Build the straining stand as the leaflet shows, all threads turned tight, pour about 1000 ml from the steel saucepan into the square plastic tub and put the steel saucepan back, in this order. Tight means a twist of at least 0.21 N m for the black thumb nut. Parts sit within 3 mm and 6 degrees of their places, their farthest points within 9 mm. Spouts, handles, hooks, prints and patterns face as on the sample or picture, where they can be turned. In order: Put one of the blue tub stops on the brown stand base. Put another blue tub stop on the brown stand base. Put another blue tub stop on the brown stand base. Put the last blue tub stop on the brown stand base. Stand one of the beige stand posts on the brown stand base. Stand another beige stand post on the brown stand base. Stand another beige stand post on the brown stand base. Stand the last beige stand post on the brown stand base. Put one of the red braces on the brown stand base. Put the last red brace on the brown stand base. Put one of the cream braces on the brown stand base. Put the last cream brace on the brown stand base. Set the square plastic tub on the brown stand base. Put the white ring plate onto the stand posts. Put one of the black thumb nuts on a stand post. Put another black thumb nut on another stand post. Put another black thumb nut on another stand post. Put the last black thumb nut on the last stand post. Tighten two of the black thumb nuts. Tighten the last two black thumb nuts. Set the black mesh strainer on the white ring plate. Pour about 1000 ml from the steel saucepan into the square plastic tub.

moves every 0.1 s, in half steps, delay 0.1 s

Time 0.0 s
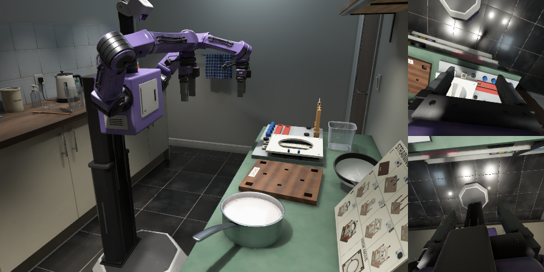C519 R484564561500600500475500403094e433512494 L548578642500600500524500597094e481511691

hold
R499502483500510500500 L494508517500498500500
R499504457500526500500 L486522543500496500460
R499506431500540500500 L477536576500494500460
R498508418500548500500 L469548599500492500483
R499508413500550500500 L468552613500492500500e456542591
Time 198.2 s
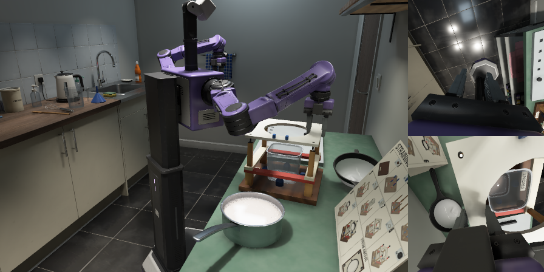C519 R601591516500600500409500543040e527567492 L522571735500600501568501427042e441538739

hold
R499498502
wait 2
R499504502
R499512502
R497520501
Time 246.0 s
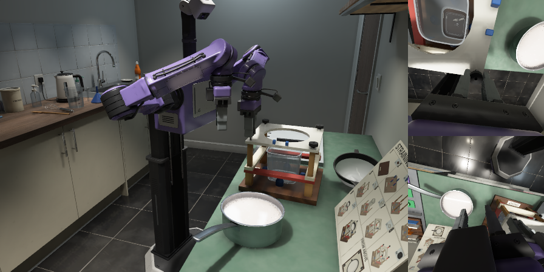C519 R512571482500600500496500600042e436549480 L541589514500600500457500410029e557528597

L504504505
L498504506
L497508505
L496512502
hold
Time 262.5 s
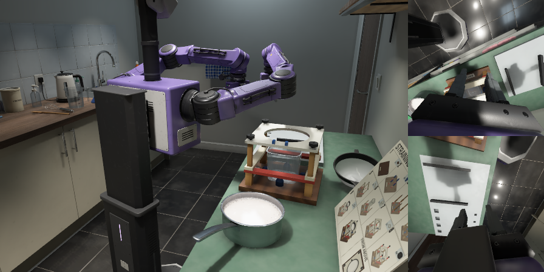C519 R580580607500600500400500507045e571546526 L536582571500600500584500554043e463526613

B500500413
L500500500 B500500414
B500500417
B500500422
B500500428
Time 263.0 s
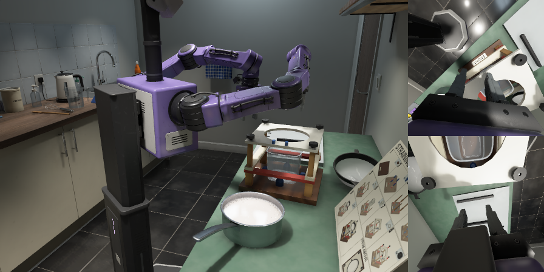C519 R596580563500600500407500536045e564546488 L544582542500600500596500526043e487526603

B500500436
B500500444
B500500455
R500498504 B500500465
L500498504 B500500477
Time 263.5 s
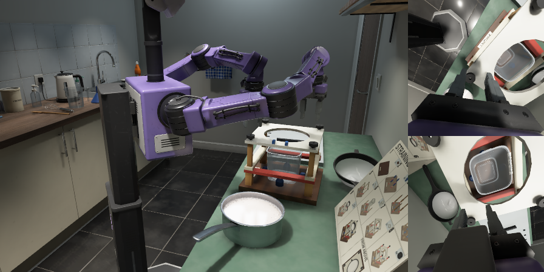C519 R599580529500600500417500555045e552546464 L543582520500600500600500505043e501526592

B500500489
R498500506500498500500
L500500504
hold
hold
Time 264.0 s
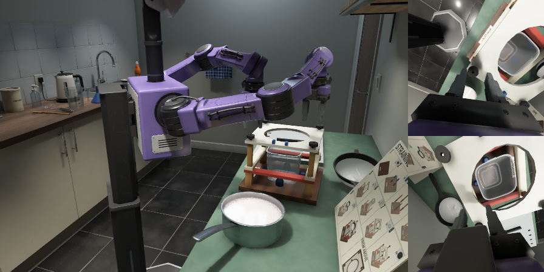C519 R599580524500600500419500558045e549546460 L543582516500600500600500501043e503526590

hold
R517504518500506500500 L497500498500488500500
R534506539500512500500 L495500497500478500500
R554512563500518500500 L493500496500468500500
R564514574500522500500 L494502494500464500500
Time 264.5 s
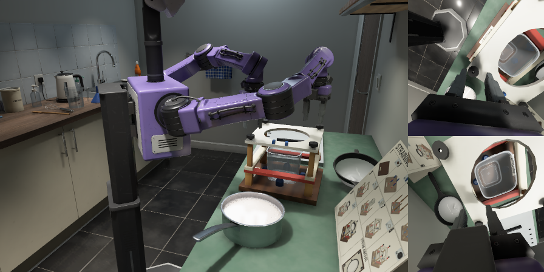C519 R600580525500600500419500559045e550546463 L543582516500600500600500504043e503525590

R563514572500522500500 L494502494500464500500
R554512561500518500500 L494502494500466500500
R534506539 L494500494500476500500
R518502521499506497500 L495500497500486500500
R506500506
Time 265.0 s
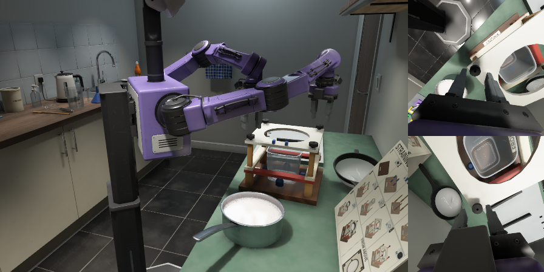C519 R612583539499600500429499570045e551545485 L541583515500600500596500529043e501522588

hold
hold
hold
R499518502 L500518500
R499536502 L501536498e511518502
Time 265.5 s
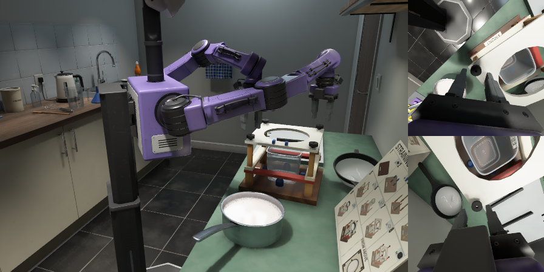C519 R613583540500600500429500571045e551545486 L541583515500600500595500532043e501522588

R499550502 L499550497e515524503
R502550501 L501550498
R502536501 L500536500
hold
hold
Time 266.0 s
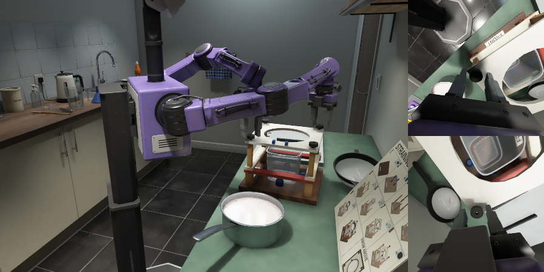C519 R613591540500600500429500571045e552550484 L541591514500600500595500532043e503525588

hold
hold
R500500500500500500460 L500500500500500500460
R500500500500500500460 L500500500500500500460
R500500500500500500472 L500500500500500500471
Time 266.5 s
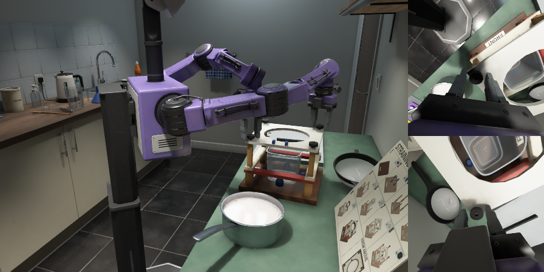C519 R613592540500600500429500571043e552550484 L541592514500600500595500532042e503526588

hold
hold
hold
R500502500500546500500 L500500500500546500500
R500502500500592500500 L500502500500592500500e520536513
R500502500500632500500 L500502500500632500500
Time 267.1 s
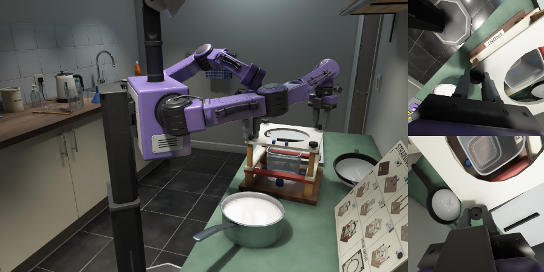C519 R613592540500600500437500578028e552550484 L541592514500600500598500521029e503526588

R500502500500644500500 L500502500500644500500e529560518
R500504500500646500500 L500502500500646500500
R500504500500646500500 L500502500500646500500e526566512
R500504500500646500500e501524503 L500502500500646500500
R500504500500646500500 L500502500500646500500
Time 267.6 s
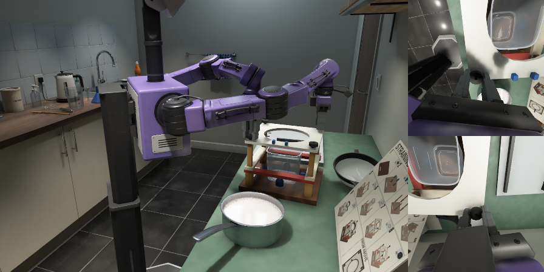C519 R613592540500600500522500598028e552552485 L541592514500600500577500436029e508537592

R502504501500648500500 L502502501500646500500
R502502501501640498500 L502502501500640500500e514560497
R502502501501602498500 L502502501500602500500
hold
hold
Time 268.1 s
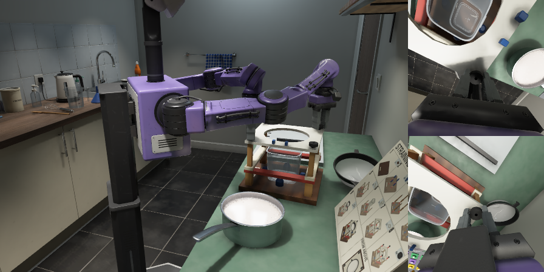C519 R613592540500600500595500531028e553556485 L541592514500600500486500401029e512549592

L500502500500504500500
hold
hold
R502502501500500500510 L500502500500500500510
hold
hold
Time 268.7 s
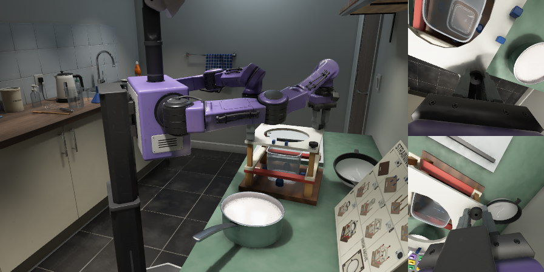C519 R613592540500600500596500527033e553556486 L541592514500600500481500402030e512550592

R500500500
R498498499501476498500 L500500500500476500500
R498498499501432498500 L498498499500436500500
R500498500500388500500 L500498500500398500500e492456502
R500498500500364500500 L500498500500378500500
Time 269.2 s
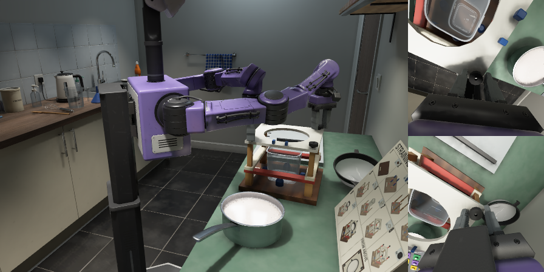C519 R613592540500600500592500538038e553556485 L541592514500600500492500400039e511548592

R500498500500356500500 L500498500500370500500e487450499
R499498502500354500500 L500498500500370500500
R500498500500352500500 L500498500500368500500
R500498500500354500500 L500498500500368500500e481448493
R500500500500354500500 L499500502500368500500
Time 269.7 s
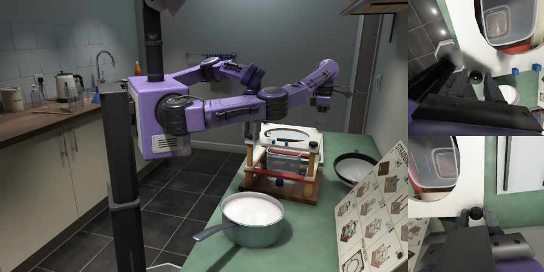C519 R613592540500600500518500598038e552553485 L541592514500600500573500431039e509537592

R500500500500354500500 L499500502500370500500
R500500500500352500500 L499500502500370500500e474450485
R500500500502354501500 L500500500500368500500
R500498500502354501500 L498498499498368499500e472456480
R500500500502354501500 L500500500500368500500e476464482
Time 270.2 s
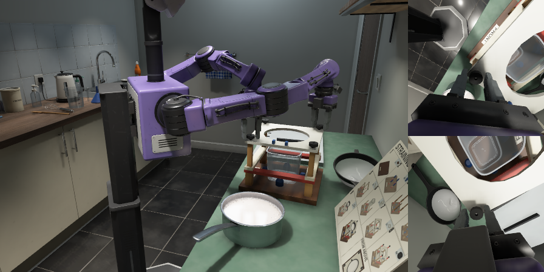C519 R613592540500600500424500565038e552550484 L541592514500600501598500518039e504527589

R500498500501352498500 L500498500500370500500e487480491
R500500500501352498500 L500500500500370500500e493490496
R500500500500354500500 L500500500500368500500e497496498
R500500500500354500500 L500500500500368500500e497498501
R499498502500354500500 L500500500500368500500e501502503
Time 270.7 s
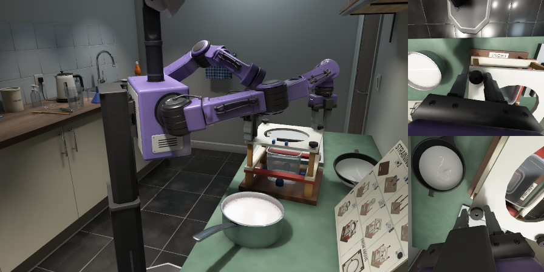C519 R613592540500600500402500478038e552547484 L541592514500600500553500585039e501522586

R497498501500354500500 L500500500498368499500e501502503
R498500499500378500500 L500500500500390500500e502504504
R500500500500422500500 L500500500500430500500
R500500500
hold
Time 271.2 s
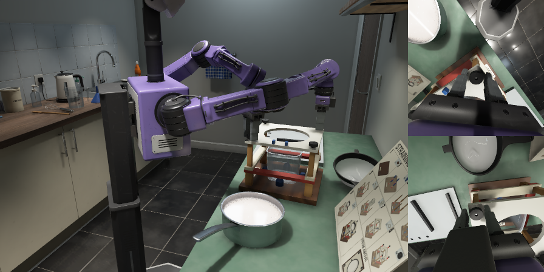C519 R613592540500600500468500405038e551546484 L541592514500600500464500593039e501522586

hold
hold
R500500500500500500462 L497500501500500500461
hold
hold
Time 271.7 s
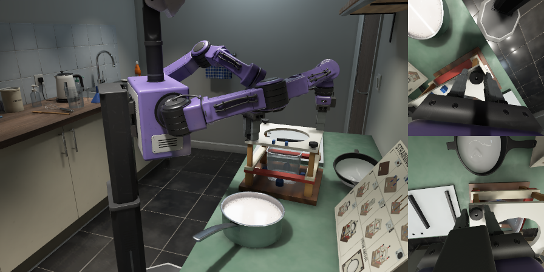C519 R613592540500600500472500404038e551546484 L541592514500600500460500592039e501522586

L500500500
R500500500500524500500 L500500500500524500500
R500500500500566500500 L500500500500566500500e517526514
R500502500500606500500 L500500500500606500500
R500502500500630500500 L500502500500630500500e531554525
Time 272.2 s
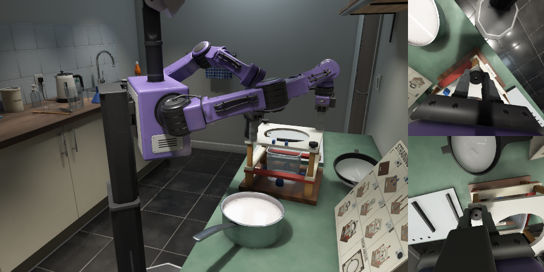C519 R613592540500600500455500411027e551546484 L541592514500600500478500598029e501523587

R500502500500638500500 L500502500500638500500
R500502500500640500500e503518499 L500502500500640500500e530560519
R500502500500640500500 L500502500500640500500
R500502500500640500500 L500502500500640500500e525560513
R500502500500640500500 L500502500500640500500
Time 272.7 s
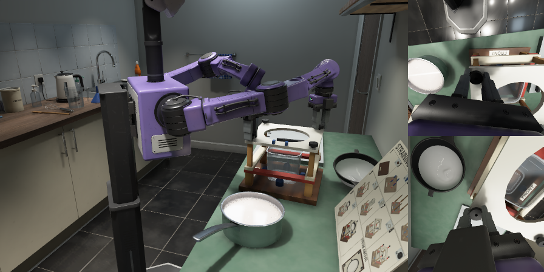C519 R613592540500600500401500487027e552548484 L541592514500600500568500573029e507534591

R500502500500640500500 L500502500500640500500e519562507
R500502500500640500500 L500502500500638500500
R502502501500640500500 L500502500500638500500e514564500
R502502501500640500500 L500502500500638500500
R502502501500640500500 L500502500500640500500e510564495
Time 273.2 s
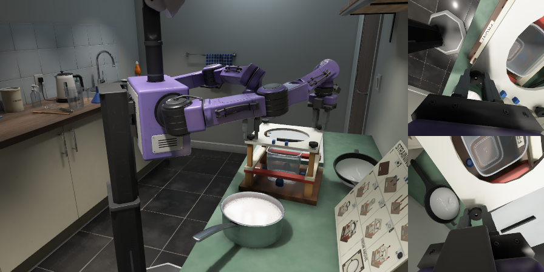C519 R613592540500600500427500569027e552550484 L541592514500600500600500493029e511545592

R500502500500640500500 L500502500500640500500
R500502500500640500500 L500502500500640500500
R500502500500640500500 L500502500500640500500
R501502498500640500500 L500502500500640500500e502522494
R502502501500616500500 L500502500500616500500
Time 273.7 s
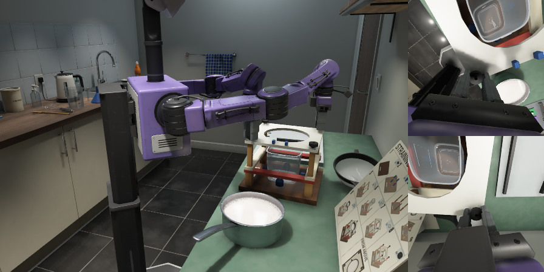C519 R613592540500600501527500596027e552553484 L541592514500600500540500408029e512556591

R502502501498574499500 L500502500500574500500e500498500
hold
hold
R501502498
R501502498500500500500
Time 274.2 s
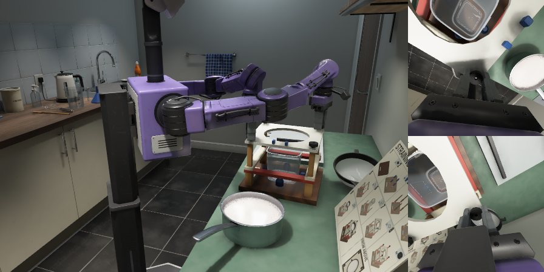C519 R613592540500600500565500576027e552554485 L541592514500600500499500400029e512557591

R501502498500500500511 L500502500500500500510
L500502500500500500509
hold
hold
R499498502500492500500 L500498500500492500500
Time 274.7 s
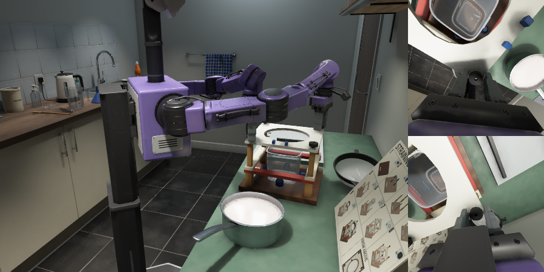C519 R613592540500600500565500576038e553554484 L541592514500600500498500400038e512558591

R499498502500456500500 L500498500500454500500
R500498500500412500500 L500498500500412500500e497460508
R500498500500378500500e498492496 L500498500500378500500
R500498500500364500500 L500498500500366500500
R500498500500362500500 L500498500500362500500e490442505
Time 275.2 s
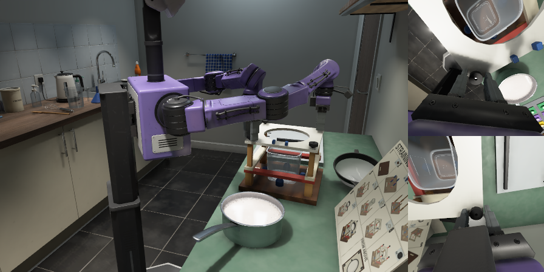C519 R613592540500600500523500597038e552553484 L541592514500600500544500410038e512552592

R500498500500360500500 L500498500500360500500
R500498500500360500500 L500498500499360502500e487444499
R500500500500360500500 L499498502499360502500
R500500500500360500500 L499500502500362500500e483448496
R500500500500360500500 L499500502500362500500
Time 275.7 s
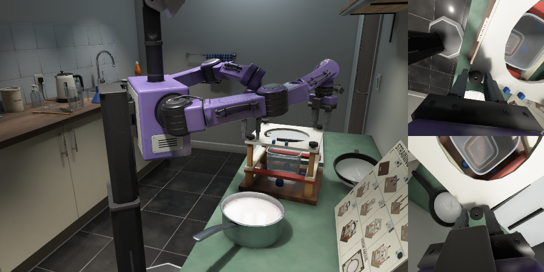C519 R613592540500600500431500573038e552550484 L541592514500600500599500488038e509540592

R498500499500360500500 L500500500500362500500e479448489
R498500499500362500500 L500500500500360500500
R500498500502362501500 L500500500500360500500e473448483
R500498500502360501500 L500498500500360500500
R500500500500360500500 L498498499500362500500e471454479
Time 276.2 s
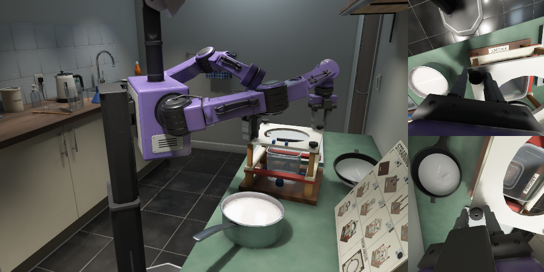C519 R613592540500600500400500493038e552548484 L541592514500600500572500569038e505529589

R499500502500360500500 L500498500500362500500e479468484
R499500502500360500500 L500500500500360500500e487482491
R500500500500368500500 L500500500500368500500e495494497
R500500500500404500500 L500500500500404500500
L500500500500448500500
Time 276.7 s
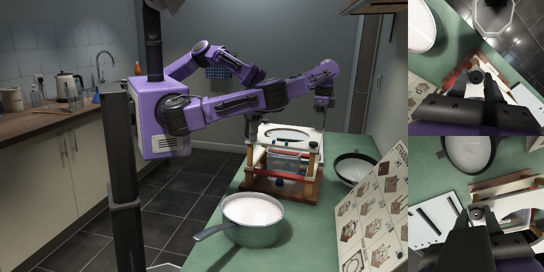C519 R613592540500600500459500409038e551546484 L541592514500600500474500597038e501522586

R500498500500482500500
hold
hold
R499500502500500500462 L499500502500500500462
hold
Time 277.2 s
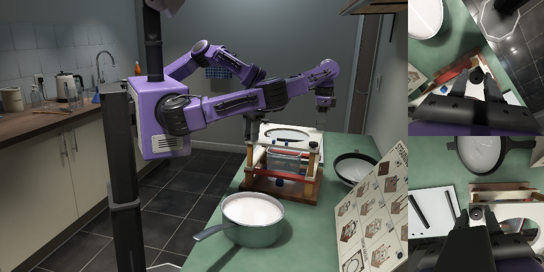C519 R613592540500600500472500404038e551545484 L541592514500600500460500592038e500522586

hold
hold
R500500500500508500500 L500500500500508500500
R500500500500544500500 L500500500500544500500e515522514
R500502500500588500500 L500500500500588500500
R500502500500622500500 L500502500500622500500e531550525
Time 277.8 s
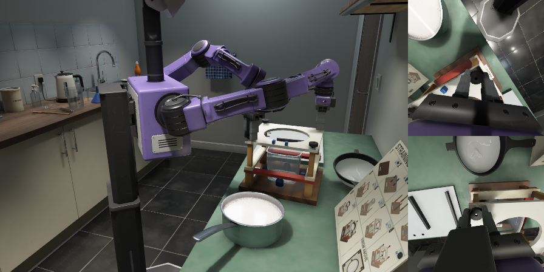C519 R613592540500600500467500406029e551546484 L541592514500600500465500594027e501522586

R500502500500634500500 L500502500499636502500
R500502500500638500500e504518498 L500502500499638502500e529556521
R500502500500638500500 L500502500500638500500
R500502500500640500500 L500502500500638500500e525560513
R500502500500640500500 L500502500500640500500
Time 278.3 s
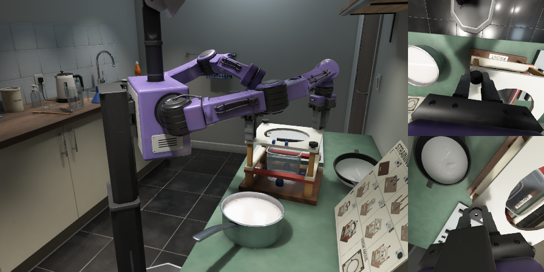C519 R613592540500600500405500467029e552548484 L541592514500600500553500585027e507532591

R500502500500640500500 L500502500500640500500e521564509
R500502500500640500500 L500502500500640500500
R502502501500640500500 L500502500500638500500e516560501
R500502500500640500500 L500502500500638500500e514560497
R502502501500640500500 L500502500500640500500
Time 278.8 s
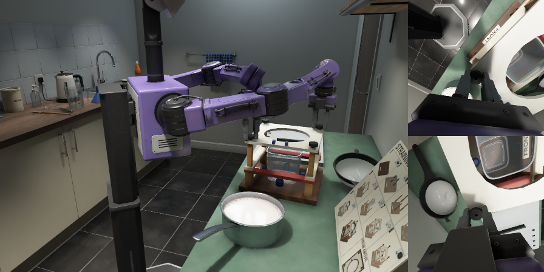C519 R613592540499600500421499561029e552550484 L541592514500600500600500503027e511544592

R500502500498640499500 L500502500500640500500e509562494
R502502501498640499500 L500502500502640501500
R500502500498640499500 L500502500500640500500
R501502498498640499500 L500502500500640500500e503526492
R501502498500632500500 L500502500500632500500
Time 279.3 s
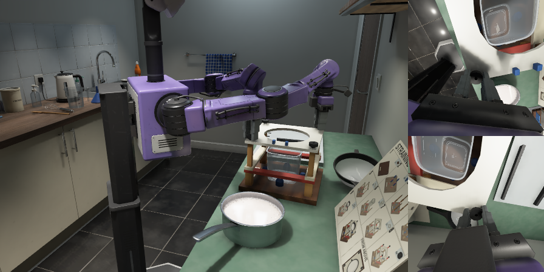C519 R613592540500600500498500600029e552553485 L541592514500600500565500424027e512556591

R501502498500596500500 L500502500500596500500
hold
hold
hold
R502502501498502499500
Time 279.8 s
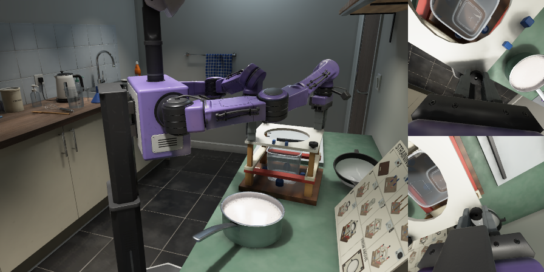C519 R613592540500600500564500577029e553554484 L541592514500600499499499400027e512559590

hold
hold
R501502498500500500500
hold
hold
R500502500500500500510 L500502500500500500511
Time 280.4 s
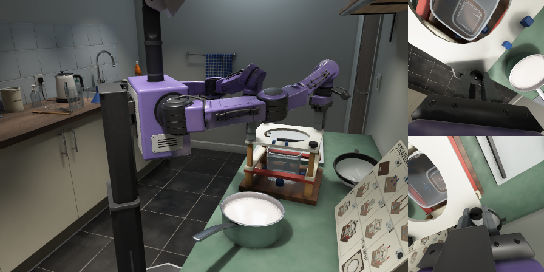C519 R613592540500600500565500576029e553554484 L541592514500600499499499400027e512559590

R502502501500500500509
hold
hold
R498498499500476500500 L500498500500476500500
R498498499500434500500 L500498500500434500500
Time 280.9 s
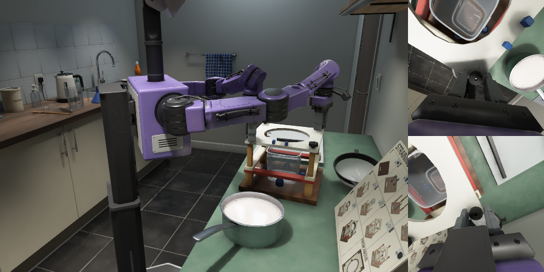C519 R613592540500600500565500576038e553554485 L541593514500600499499499400038e512559591

R498498499500392500500 L500498500502394501500e497450505
R500498500500370500500 L500498500500370500500
R500498500500362500500 L500498500500362500500e492444509
R499498502500362500500 L499496502500360500500
R499498502501360498500 L499498502500360500500e489444502
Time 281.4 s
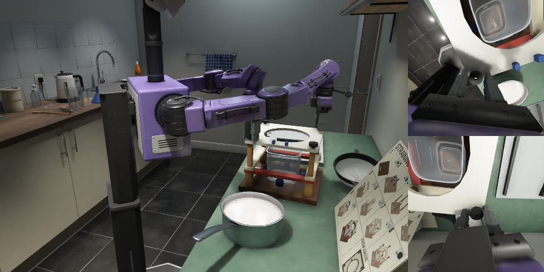C519 R613592540499600500504500600038e552552484 L541592514500600500561500421038e512550592

R500500500501360498500 L500498500500362500500
R500500500501360498500 L500500500500362500500e485446497
R500500500500360500500e498496499 L500500500500362500500
R500500500500360500500 L500500500500360500500
R500500500500360500500 L499500502500360500500e477444488
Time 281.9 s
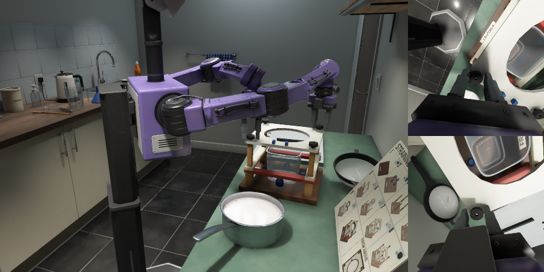C519 R613592540500600500419500558038e552549484 L541592514500600500600500507038e509538592

R500500500500360500500 L500498500500360500500
R500498500500360500500 L500498500500360500500e474450485
R500498500500362500500 L500498500500362500500
R500498500500362500500 L500500500500362500500e471454479
R500500500500360500500 L500500500498362499500e476464485
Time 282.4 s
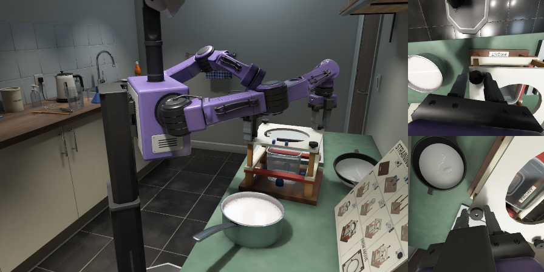C519 R613592540500600500407500464038e552548484 L541592514500600501549499587038e504527588

R500500500500360500500 L500500500498360499500e488482492
R500500500500384500500 L499500502498384499500e496494500
R499500502500426500500 L499500502499426502500
hold
hold
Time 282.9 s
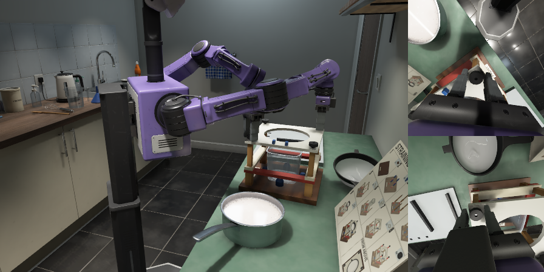C519 R613592540500600500468500405038e551546484 L541592514500600500464500593038e501522586

hold
hold
R500500500500500500462 L500500500501500498462
hold
hold
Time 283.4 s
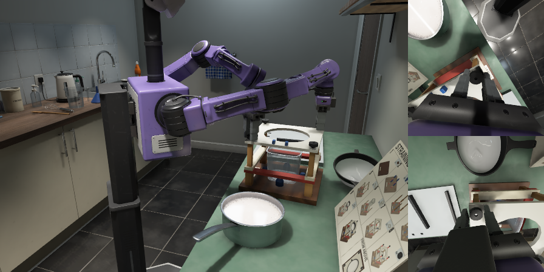C519 R613592540500600500472500404028e551546484 L541592514500600500460500592029e501522586

L500500500500500500500
R500500500500524500500 L500500500500524500500
R500502500500566500500 L500500500500566500500e517524514
R500502500500606500500 L500502500500606500500
R500502500500630500500 L500502500500630500500e531550522
R500502500500638500500 L500502500500638500500
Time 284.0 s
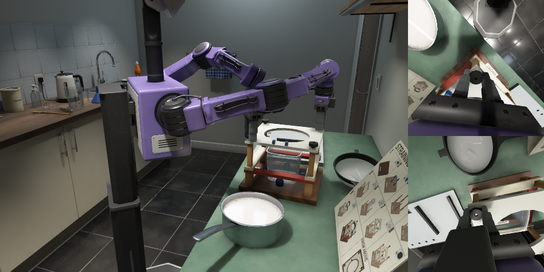C519 R613592540500600500447500415028e551546484 L541592514500600500487500599029e502525588

R500502500500640500500 L500502500500640500500e529558518
R500502500500640500500 L500502500500640500500
R500502500500640500500 L500502500500640500500e525560513
R500502500500640500500 L500502500500638500500
R500502500500640500500 L500502500500638500500e520562506
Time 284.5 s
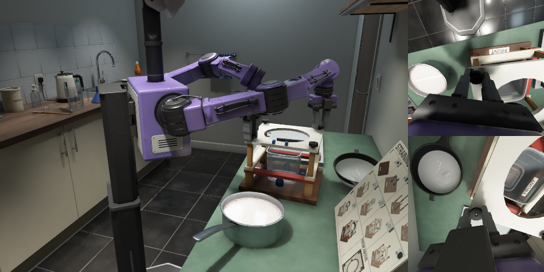C519 R613592540500600500400500497028e552548484 L541592514500600500575500566029e508536591

R502502501500640500500 L500502500500638500500
R502502501500640500500 L500502500500640500500e516564501
R502502501500640500500e503520502 L500502500500640500500
R500502500498640499500 L500502500500640500500
R500502500498640499500 L500502500500640500500e507560493
